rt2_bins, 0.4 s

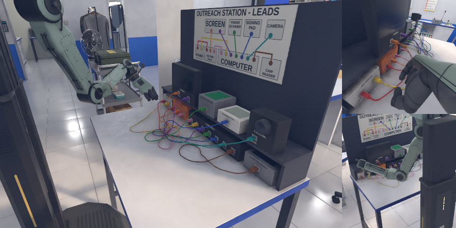R 567 279 91, 44 12 -89, 19 -98 -4, 13, tips 22 34 129, 23 79 131, 8 53 89, -14 48 80. Camera 172 -937 566, 35 84 -42, 92 -39 -1

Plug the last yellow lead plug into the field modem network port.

0 101 128 143 120 128 144 173 125 117 136 126 139 136 128 128 128 128 128 128
